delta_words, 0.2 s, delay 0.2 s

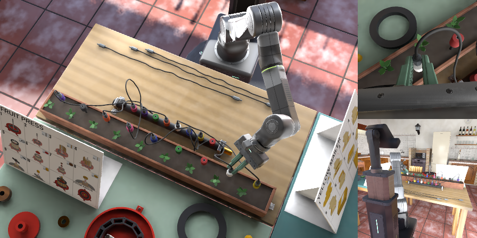R 141 1362 374, -58 71 -40, -57 0 82, 14. Base. Camera 1519, -3 92 38, 100 3 0

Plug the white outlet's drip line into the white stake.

R down 23 away 1 tipaway 0 close 14
